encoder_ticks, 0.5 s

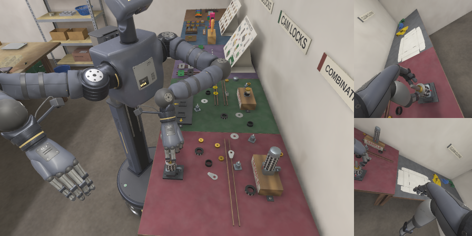R joints 64 124 -52 118 114 -60 -6, 330 -500 273, 0 0 -100, 100 9 0, 96, tips 15 -12 123, 21 106 124, 4 106 125, -13 107 122, -28 104 102. L joints 85 -4 -90 102 51 -76 69, 402 -200 116, 0 0 -100, -76 65 0, 25, tips 16 -28 124, 24 -68 125, 6 -67 125, -10 -42 56, -22 -42 51. Torso joints 686. Camera 759 -568 753, -48 58 -66, 79 60 -5
2777,3461,1460,3394,3344,1363,1980,96,15,-12,123,21,106,124,4,106,125,-13,107,122,-28,104,102,3012,2006,1023,3207,2627,1178,2833,25,16,-28,124,24,-68,125,6,-67,125,-10,-42,56,-22,-42,51,686

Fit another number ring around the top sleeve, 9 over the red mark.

2776,3460,1465,3393,3346,1360,1982,96,15,-12,123,21,106,124,4,106,125,-13,107,122,-28,104,102,3056,2133,1081,3326,2709,1170,2765,48,15,-15,124,23,-79,125,6,-78,125,-10,-40,63,-21,-39,58,684
